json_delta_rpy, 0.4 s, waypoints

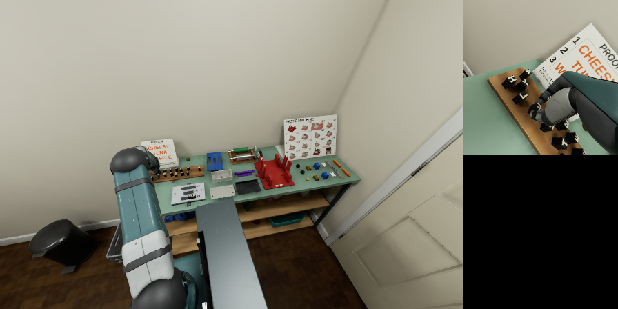R 209 -676 38, -1 0 -100, 21 -98 0, 5, tips 15 32 125, 16 60 125, 7 44 71. Base. Head -105 41. Camera -82 92 797, -20 -73 -66, -97 26 0

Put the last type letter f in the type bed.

{"arm": {"position": {"x": -19.6, "y": 19.3, "z": 37.3}, "rotation": {"roll": 0.0, "pitch": 0.0, "yaw": -1.6}, "grip": 0.00, "thumb": {"thumb_x": 0.1, "thumb_y": 3.0, "thumb_z": -0.7}, "index": {"index_x": -0.2, "index_y": -2.7, "index_z": -0.8}, "middle": {"middle_x": -0.1, "middle_y": -0.2, "middle_z": 0.1}}}
